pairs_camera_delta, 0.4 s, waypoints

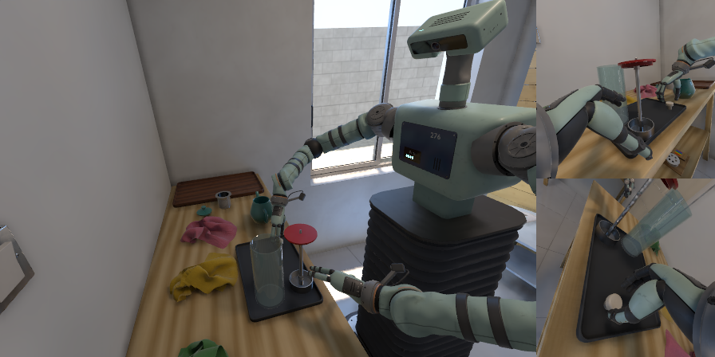R 41 212 880, 6 92 39, -34 39 -86, 44, tips 13 11 105, 18 67 106, 3 68 105. L 161 258 634, -17 28 95, 93 35 6, 81, tips 13 10 103, 18 -89 104, 3 -90 105. Base. Camera 592, -6 -92 -39

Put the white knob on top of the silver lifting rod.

R: position x=+1 y=+17 z=+7 grip=-1 thumb thumb_x=+0 thumb_y=+0 thumb_z=+0 index index_x=+0 index_y=+0 index_z=+0 middle middle_x=+0 middle_y=+0 middle_z=+0 | L: position x=+0 y=+0 z=+0 thumb thumb_x=+0 thumb_y=+0 thumb_z=+0 index index_x=+0 index_y=+0 index_z=+0 middle middle_x=+0 middle_y=+0 middle_z=+0 | base forward=+0 left=+0 turn_left=+0.0
